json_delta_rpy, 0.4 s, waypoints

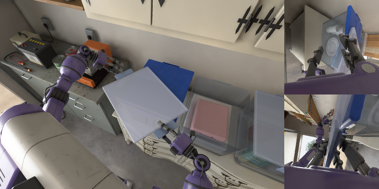R 394 -71 280, 36 93 0, 0 0 -100, 21. L 660 362 284, 33 -69 -64, 28 -58 77, 60. Camera 91 -134 981, 51 28 -81, 44 -90 -4

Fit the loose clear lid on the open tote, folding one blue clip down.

{"right": {"position": {"x": -0.4, "y": -0.1, "z": 0.4}, "rotation": {"roll": 0.0, "pitch": 0.2, "yaw": 0.0}, "grip": 0.00}, "left": {"position": {"x": -3.1, "y": -18.3, "z": -24.5}, "rotation": {"roll": 0.0, "pitch": -0.2, "yaw": 0.2}}}
